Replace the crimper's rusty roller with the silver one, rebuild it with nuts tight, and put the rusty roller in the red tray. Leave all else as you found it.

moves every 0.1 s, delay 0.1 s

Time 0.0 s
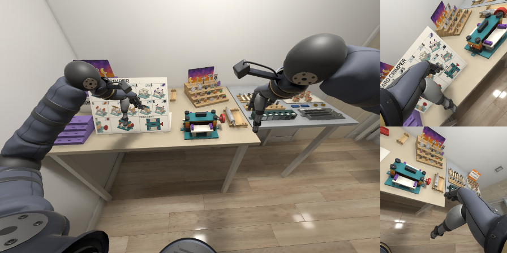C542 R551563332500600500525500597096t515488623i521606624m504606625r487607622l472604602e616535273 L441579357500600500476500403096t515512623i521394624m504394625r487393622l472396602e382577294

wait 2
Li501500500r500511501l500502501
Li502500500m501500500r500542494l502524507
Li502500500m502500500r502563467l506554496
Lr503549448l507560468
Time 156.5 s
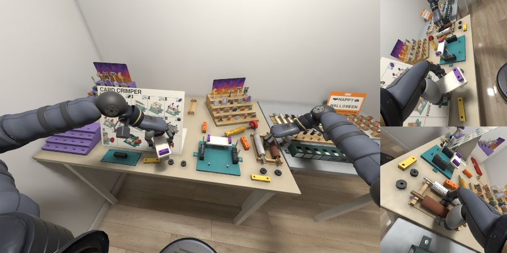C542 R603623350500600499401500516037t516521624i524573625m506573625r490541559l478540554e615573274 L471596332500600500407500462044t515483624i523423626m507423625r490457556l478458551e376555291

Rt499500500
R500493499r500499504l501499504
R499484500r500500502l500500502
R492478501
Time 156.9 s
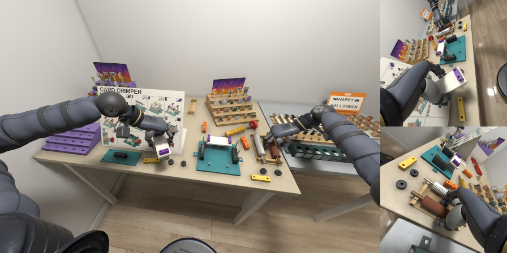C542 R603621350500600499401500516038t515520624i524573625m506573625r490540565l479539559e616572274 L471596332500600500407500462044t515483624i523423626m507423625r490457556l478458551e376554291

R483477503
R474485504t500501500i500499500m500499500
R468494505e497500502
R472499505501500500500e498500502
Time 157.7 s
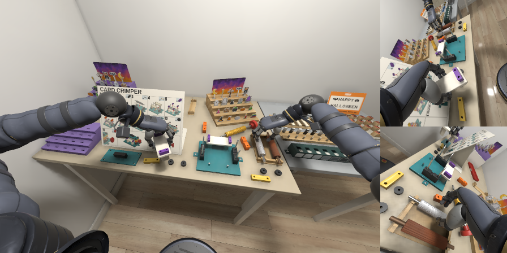C542 R587613353500600500401500516036t515521624i524572625m506572625r490540566l479539560e615571275 L471596332500600500407500462044t515483624i523423626m507423625r490457556l478458551e376555291

hold
hold
R500506499
R500512499
R500515499
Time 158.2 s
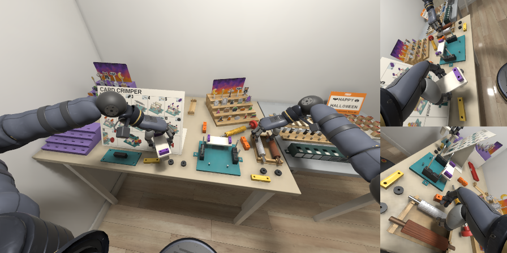C542 R587615353500600500401500516036t515521624i524572625m506572625r490540566l479539560e615572275 L471596332500600500407500462044t515483624i523423626m507423625r490457556l478458551e376555291

R500515500
R500514500
R500512500t500504500i500496500m500496500
R500507500i500495500m500495500
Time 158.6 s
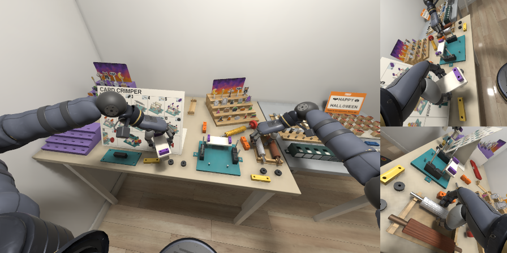C542 R587622353500600500401500516034t515522624i524571625m506571625r490540566l479539560e614575275 L471596332500600500407500462044t515483624i523423626m507423625r490457556l478458551e376554291

Rt500504500i500495500m500495500
Rt500504500i500495500m500495500
Rt500504500i500495500m500495500
Rt500499500i500499500m500499500
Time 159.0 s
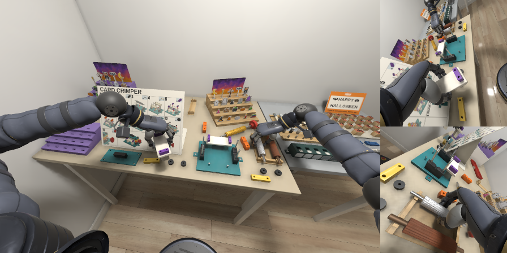C542 R587622353500600500401500516025t515526625i524565626m506565626r490540566l479539560e614575275 L471596332500600500407500462044t515483624i523423626m507423625r490457556l478458551e376554291

Rt501511497i499495498m500496498r500500499l500500499
Rt502523492i498490496m499490495r500500497l501500497
R500499499t503531488i498485495m499486494
R500494499t503529489r500500497l501501497 Lt501477495
R500487500t503529489r500500497
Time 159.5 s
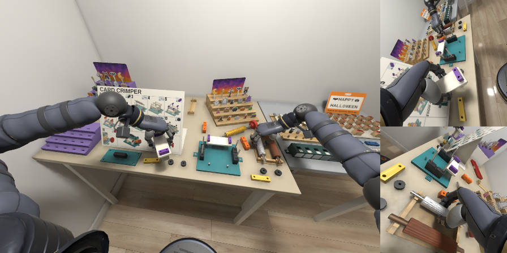C542 R587622353500600500401500516022t515528624i524565625m506565625r490540563l479540556e614575275 L471596332500600499407500462044t515483624i523423626m507423625r490457556l478458551e376554291

R500476500m500486494r500500497l500500498
R500466500i497485495r500500497l500500498
R500459500e503480502
R498456499500501500500r500501497l500501498
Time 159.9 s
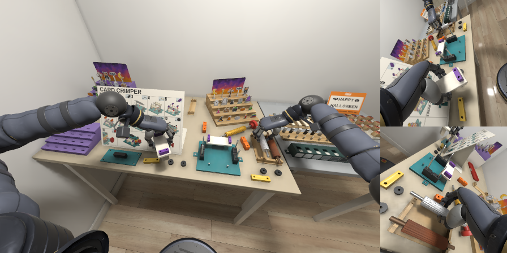C542 R587609353500600500401500516022t515528624i523565625m507565625r490540559l479540554e615569275 L471596332500600500407500462044t515483624i523423626m507423625r490457556l478458551e376554291

R492459497501505501500
R485466495502511502500
R474479492505521504500r499501499l500501498
R465490489507531507500
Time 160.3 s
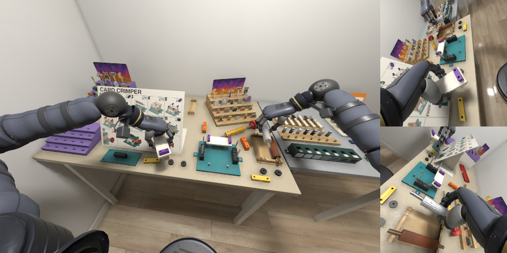C542 R580595351497600504406496533022t515528624i523565625m507565625r490541557l478541552e620567270 L471596332500600499407500462044t515483624i523423626m507423625r490457556l478458551e376554291

R462496487507534508500e523507464
R462498488507532508500r500501499e517501472
R462500488507530508500e511504479
R461501488507530507500e502513491
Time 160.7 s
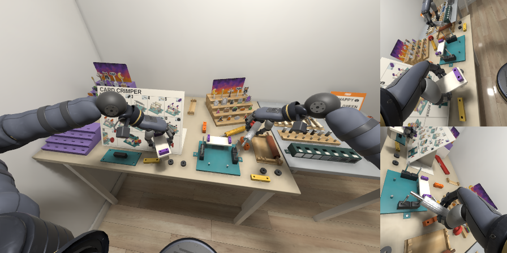C542 R563594347492598518433481572022t515528624i523565625m507565625r490543556l478542551e628569258 L471596332500600500407500462044t515483624i523423626m507423625r490457556l478458551e376555291

R461500488507530507500e492528502
R460499488507531508500e483534513
R458500488508534508500
R456500488509537508500
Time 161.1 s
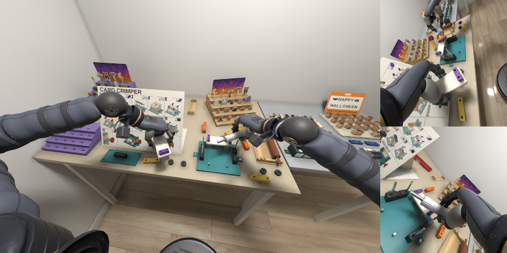C542 R546595342493594532476467591022t515528624i523565625m507565625r490543556l478542551e620582263 L471596332500600500407500462044t515483624i523423626m507423625r490457556l478458551e376555291

R461506490508533508500
R470515492506526506500
R482526495503515503500
R493532497e490517496
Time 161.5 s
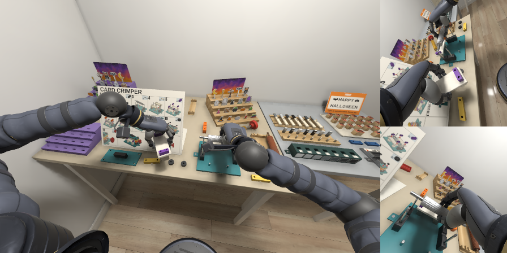C542 R533601339499591542515458590022t515528624i523564625m507565625r490543556l478542551e604595274 L471596332500600499407500462044t515483624i523423626m507423625r490457556l478458551e377555291

R499530499e500512491
R500524499e501509492
R500513499e501505495
R500503500e501501498
